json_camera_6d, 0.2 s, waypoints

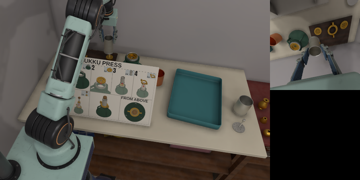R -140 -272 1207, -5 48 88, -99 -13 2, 49. Base. Camera 964, 6 -66 -75
{"arm": {"position": [-0.140, -0.272, 1.207], "rotation": [-0.119, 0.868, -0.482, -0.992, -0.127, 0.015], "gripper": 0.049}, "base": [0.000, 0.000, 0.000]}

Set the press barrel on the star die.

{"arm": {"position": [-0.088, -0.270, 1.198], "rotation": [-0.127, 0.863, -0.490, -0.991, -0.134, 0.021], "gripper": 0.038}, "base": [0.000, 0.000, 0.000]}
